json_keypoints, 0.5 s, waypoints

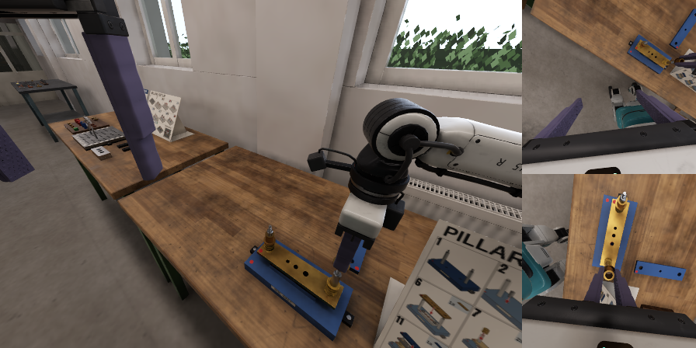R 373 -167 190, 0 0 -100, 80 -60 0, 23. L 328 178 429, 0 0 -100, 0 -100 0, 128. Base. Camera 159 -2 527, 84 -2 -55, -2 -100 0
{"right": {"points": [372.4, -166.3, 309.9, 355.6, -153.7, 189.8, 390.1, -179.3, 190.0]}, "left": {"points": [327.5, 178.3, 549.1, 327.6, 104.3, 429.1, 327.5, 252.3, 429.0]}, "base": [0.0, 0.0, 0.000]}

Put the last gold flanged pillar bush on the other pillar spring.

{"right": {"points": [370.6, -165.3, 296.1, 362.9, -159.5, 176.0, 379.0, -171.4, 176.1]}, "left": {"points": [327.6, 178.3, 549.0, 327.6, 104.2, 429.1, 327.6, 252.2, 429.0]}, "base": [-0.3, 0.0, 0.000]}
